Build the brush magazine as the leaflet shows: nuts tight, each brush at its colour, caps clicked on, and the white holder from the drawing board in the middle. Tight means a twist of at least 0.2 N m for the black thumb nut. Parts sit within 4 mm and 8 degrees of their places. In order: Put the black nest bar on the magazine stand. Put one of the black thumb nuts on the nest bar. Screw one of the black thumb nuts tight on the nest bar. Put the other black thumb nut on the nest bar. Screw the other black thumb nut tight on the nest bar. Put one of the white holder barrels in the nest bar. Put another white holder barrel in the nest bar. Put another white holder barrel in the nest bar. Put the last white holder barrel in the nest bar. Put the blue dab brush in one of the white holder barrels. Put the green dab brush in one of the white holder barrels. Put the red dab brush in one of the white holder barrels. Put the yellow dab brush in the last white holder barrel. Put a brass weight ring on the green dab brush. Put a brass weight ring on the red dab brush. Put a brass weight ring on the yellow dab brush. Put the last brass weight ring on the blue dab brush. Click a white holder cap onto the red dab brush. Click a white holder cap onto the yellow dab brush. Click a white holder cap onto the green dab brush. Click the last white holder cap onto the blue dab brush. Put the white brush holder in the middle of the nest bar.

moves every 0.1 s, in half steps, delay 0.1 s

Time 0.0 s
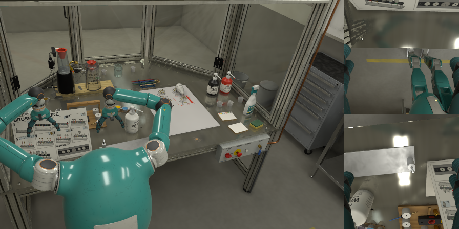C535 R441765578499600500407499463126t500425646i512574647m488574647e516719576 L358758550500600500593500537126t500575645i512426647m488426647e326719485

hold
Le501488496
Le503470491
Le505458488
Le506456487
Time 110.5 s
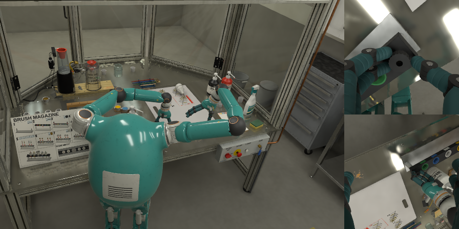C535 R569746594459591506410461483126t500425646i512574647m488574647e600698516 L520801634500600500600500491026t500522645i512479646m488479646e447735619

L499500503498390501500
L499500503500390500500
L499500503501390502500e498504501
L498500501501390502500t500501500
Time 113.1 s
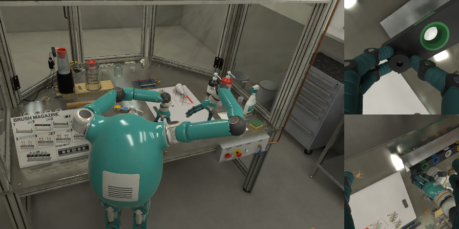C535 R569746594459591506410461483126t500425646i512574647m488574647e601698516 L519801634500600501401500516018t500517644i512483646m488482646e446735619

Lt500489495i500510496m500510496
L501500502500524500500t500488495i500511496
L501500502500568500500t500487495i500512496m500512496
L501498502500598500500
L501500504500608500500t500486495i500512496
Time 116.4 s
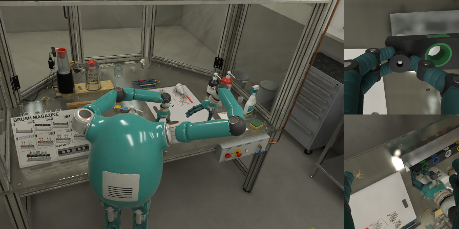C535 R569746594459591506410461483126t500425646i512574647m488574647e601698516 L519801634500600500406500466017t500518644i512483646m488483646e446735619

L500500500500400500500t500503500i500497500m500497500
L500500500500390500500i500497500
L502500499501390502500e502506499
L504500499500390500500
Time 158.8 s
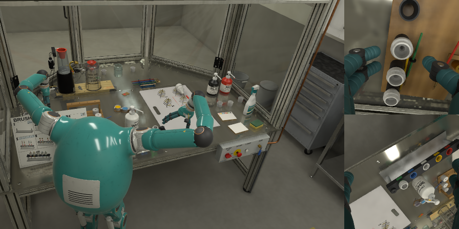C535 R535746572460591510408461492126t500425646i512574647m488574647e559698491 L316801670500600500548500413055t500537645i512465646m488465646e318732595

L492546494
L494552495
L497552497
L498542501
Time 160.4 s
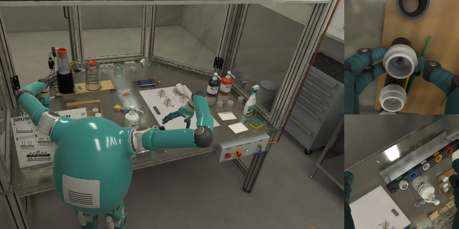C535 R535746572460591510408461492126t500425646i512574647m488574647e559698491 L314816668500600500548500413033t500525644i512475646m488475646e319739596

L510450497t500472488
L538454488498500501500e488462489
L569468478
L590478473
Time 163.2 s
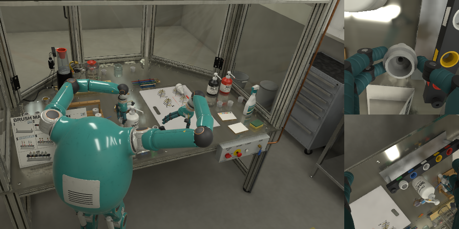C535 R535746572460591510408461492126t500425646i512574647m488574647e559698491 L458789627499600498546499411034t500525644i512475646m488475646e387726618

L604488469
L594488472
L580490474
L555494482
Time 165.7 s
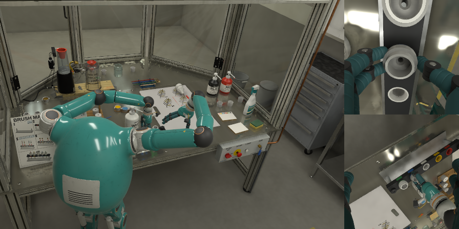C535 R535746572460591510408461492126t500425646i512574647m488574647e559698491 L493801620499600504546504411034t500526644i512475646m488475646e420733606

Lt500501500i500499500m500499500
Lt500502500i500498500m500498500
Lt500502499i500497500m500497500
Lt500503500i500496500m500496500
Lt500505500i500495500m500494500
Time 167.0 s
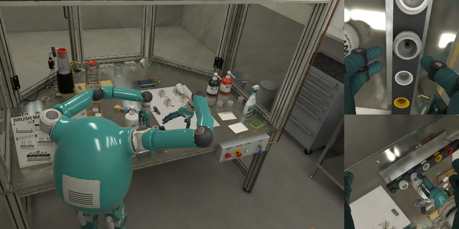C535 R535746572460591510408461492126t500425646i512574647m488574647e559698491 L485791621498600503544504410053t500535645i512465646m488465646e412727610

L394500509494502508500
L392502509494502506500
L392502509494504506500
L390502510494504508500
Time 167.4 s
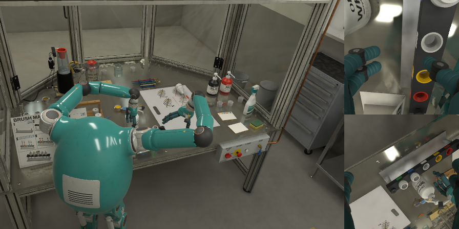C535 R535746572460591510408461492126t500425646i512574647m488574647e559698491 L462791623494600499542502409055t500537645i512464646m488464646e391727618

L391502514494504508500
L394504517
L396506523497502503500
L395506525497502503500
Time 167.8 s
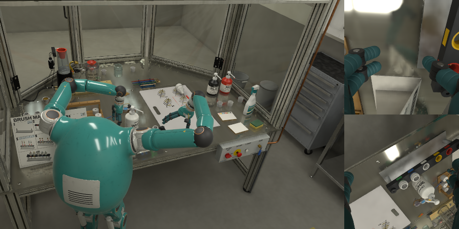C535 R535746572460591510408461492126t500425646i512574647m488574647e559698491 L438792627490599497540501408055t500537645i512464646m488464646e370726619

L393506528
L394506530499502503500
L396506531
L396506531
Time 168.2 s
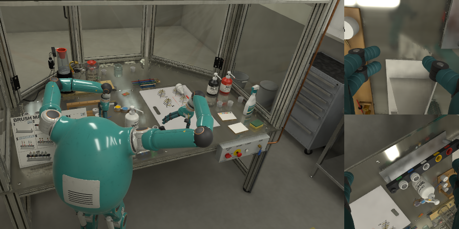C535 R535746572460591510408461492126t500425646i512574647m488574647e559698491 L415793633489599496539501408055t500537645i512464646m488464646e350726615

L396508529501502502500e423490468
L396506529
L396506531498502501500
L396506531498502501500
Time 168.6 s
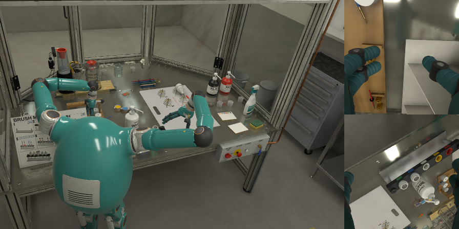C535 R535746572460591510408461492126t500425646i512574647m488574647e559698491 L392795640489599496537500407055t500537645i512464646m488464646e333725607

L396506529
L396506531501502502500
L396508531
L396508529
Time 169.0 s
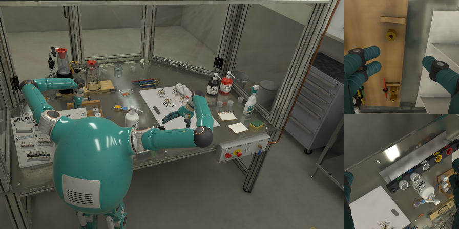C535 R535746572460591510408461492126t500425646i512574647m488574647e559698491 L369796647488599496536500407055t500537645i512464646m488464646e322725599

L396506529499502503500
L396506531e475492474
L396506531501502502500
L396504531
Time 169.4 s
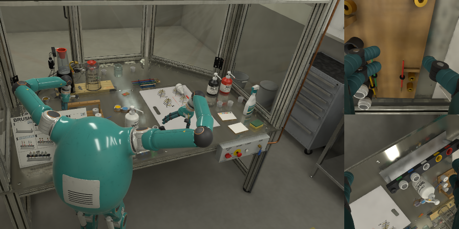C535 R535746572460591510408461492126t500425646i512574647m488574647e558698491 L346798653487599495535500406055t500537645i512464646m488464646e316724593

L396506529501502502500
L396508529
L396508531
L398506530501502502500
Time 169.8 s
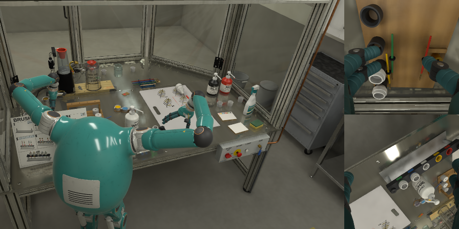C535 R535746572460591510408461492126t500425646i512574647m488574647e558698491 L322799660486599495534500406055t500537645i512464646m488464646e314726591

L406506528
L419504524501502502500
L444504516
L468502510
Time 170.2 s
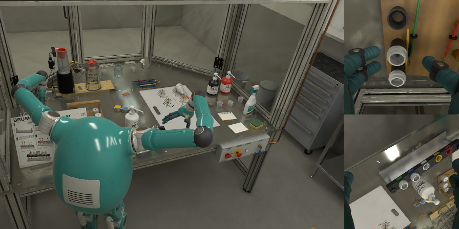C535 R535746572460591510408461492126t500425646i512574647m488574647e558698491 L305800664486599495533500406055t500537645i512464646m488464646e316729594

L485500505
L496500501
hold
hold
L492514496
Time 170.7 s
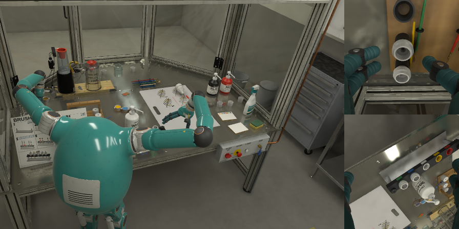C535 R535746572460591510408461492126t500425646i512574647m488574647e558698491 L303800665485599495533500406055t500537645i512464646m488464646e317730594

L482530491
L477546488498500501500
L480554490
L487554494
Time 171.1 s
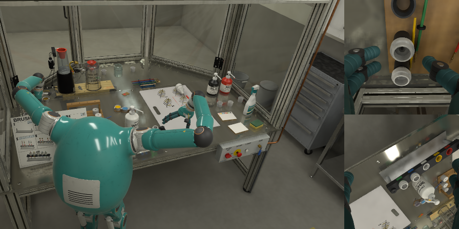C535 R535746572460591510408461492126t500425646i512574647m488574647e558698491 L299808663485599494533499406055t500537645i512464646m488464646e316734594

L492544496
L496530499
L497518499t500496500i500504500m500504500
L500508500t500488500i500512500m500512500
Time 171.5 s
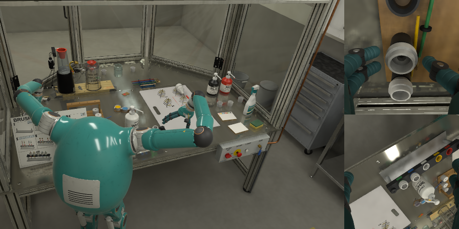C535 R535746572460591510408461492126t500425646i512574647m488574647e558698491 L298816662485599494533499406055t500537645i512464646m488464646e317738595

Lt500488500
Lt500497500i500502500m500502500
Lt500489496i500507498m500507498
Lt500477491i500516495m500516495
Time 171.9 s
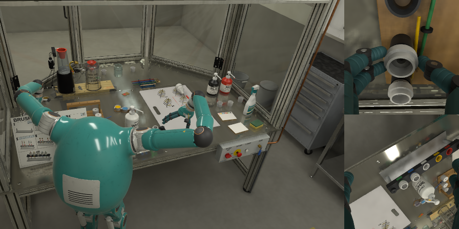C535 R535746572460591510408461492126t500425646i512574647m488574647e558698491 L298817662485599494533499406039t500529646i512473646m488473647e317738595

Lt500469486i500523492m500523492
hold
L500494500t500470487i500525492m500524492
L500484500
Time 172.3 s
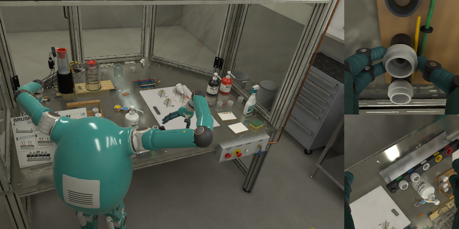C535 R535746572460591510408461492126t500425646i512574647m488574647e558698491 L298817662485599494533499406034t500525644i512473646m488475646e317738595

L500464500
L502450499
L518448496
L541454491e491462486
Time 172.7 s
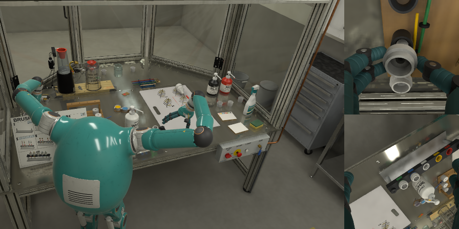C535 R535746572460591510408461492126t500425646i512574647m488574647e558698491 L298808662485599494533500406034t500525644i512473646m488475646e315732593

L569468484
L591480482498502501500
L602488478
L603486480
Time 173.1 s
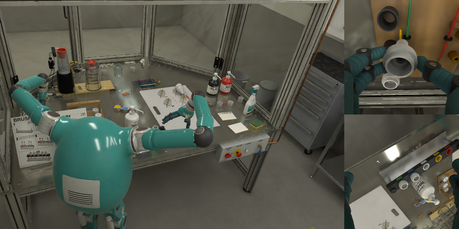C535 R535746572460591510408461492126t500425646i512574647m488574647e559698492 L315802659484599494532500405034t500525644i512473646m488475646e313727590

L603486480499502498500
L602486478497502499500
L602486478
L605486479498502501500
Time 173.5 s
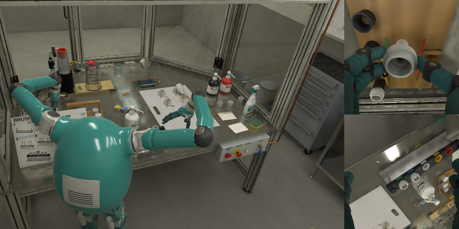C535 R535746572460591510408461492126t500425646i512574647m488574647e559698491 L337799654484599494531499405034t500525644i512473646m488475646e316725592

L605486479
L603486480e531494530
L602488478497502499500e536492535
L602488478
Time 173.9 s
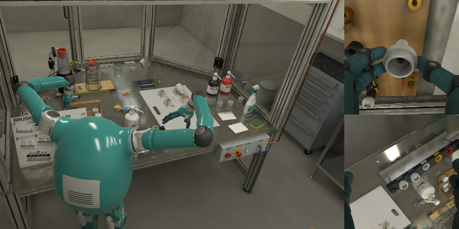C535 R535746572460591510408461492126t500425646i512574647m488574647e559698492 L360796650484598494530499405034t500525644i512473646m488475646e322724599

L603486480
L603484480
L601488474498502501500
L599488468
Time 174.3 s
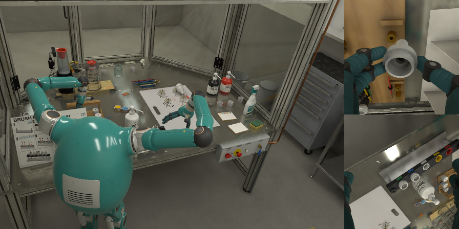C535 R535746572460591510408461492126t500425646i512574647m488574647e558698491 L383793645484598493529498404034t500525644i512473646m488475646e333724607

L595488461499502498500
L590488454t500471489i500526491
L590490446500502500500e557492522
L589490444502504499500
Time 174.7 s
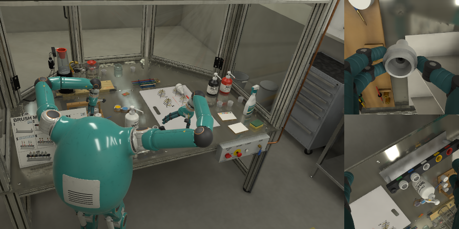C535 R535746572460591510408461492126t500425646i512574647m488574647e559698491 L403791636484598493528498404034t500525644i512473646m488475646e346724613

L589490444
L587492443
L587488443500502500500t500472488i500524491m500522492
L589488442
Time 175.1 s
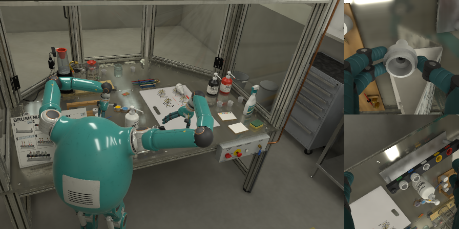C535 R535746572460591510408461492126t500425646i512574647m488574647e559698491 L423788623484599494526499403034t500526645i512474646m488475646e361723617

L589490442501502497500t500473489i500523492m500521493
L587490445501502497500
L577490450500502500500
L564492458500502500500m500520493
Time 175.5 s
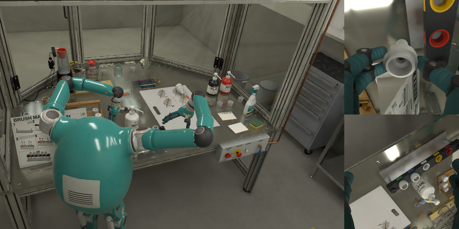C535 R535746572460591510408461492126t500425646i512574647m488574647e559698491 L440786612485599495525499403034t500526645i512474646m488475646e375723619

L545494471
L528496483
L512498492
L504500499
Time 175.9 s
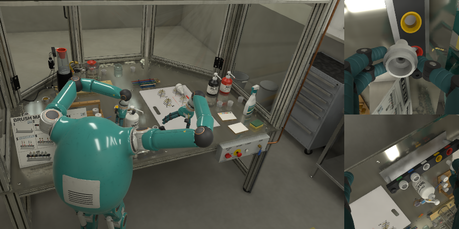C535 R535746572460591510408461492126t500425646i512574647m488574647e559698491 L451785605484599496524500403034t500526645i512474646m488475646e386722618

hold
L500500500
L502502499502502499500
L511508496504502499500
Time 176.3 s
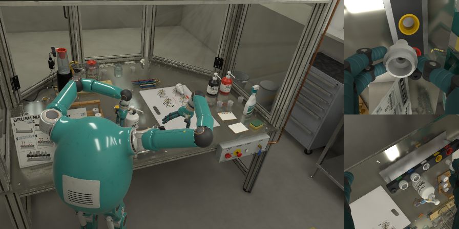C535 R535746572460591510408461492126t500425646i512574647m488574647e559698491 L451785605485599496523500403034t500526645i512474646m488475646e387722618

L521518493506500498500
L529528491505500496500
L528536489505500496500
L517542493e520514498
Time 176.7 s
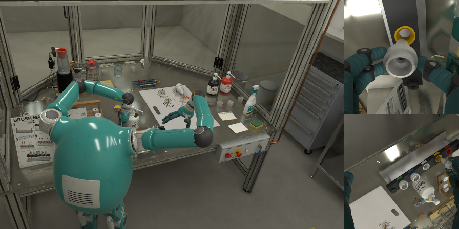C535 R535746572460591510408461492126t500425646i512574647m488574647e559698491 L457791603486599500523503403034t500526645i512474646m488475646e392725617

L506542498
L501538502
L501532502
L500522500
